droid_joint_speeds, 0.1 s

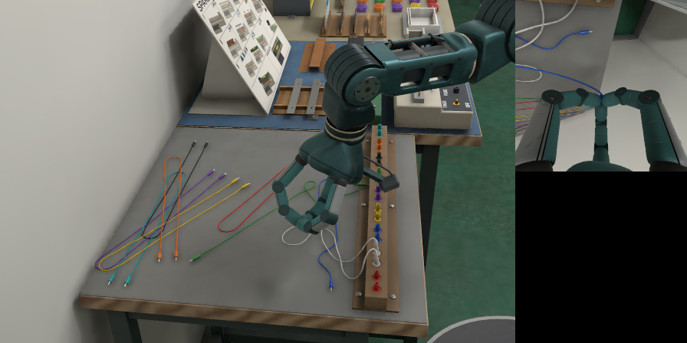R joints -32 15 79 -12 -93 -26, 482 251 106, 44 42 -80, 33 75 58, 1, tips 0 -9 137, 9 5 137, -6 3 135. Torso joints 833. Base. Camera 390 978 677, 16 -83 -54, -99 -16 -6

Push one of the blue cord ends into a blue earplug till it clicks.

[0.11, -0.04, 0.04, 0.68, -0.27, 1.83, 1.00, 0.000, 0.000, 0.000, 0.000, 0.000, 0.000, 0.000, 0.000, 0.000, 0.000, 0.000, 0.000, 0.00]
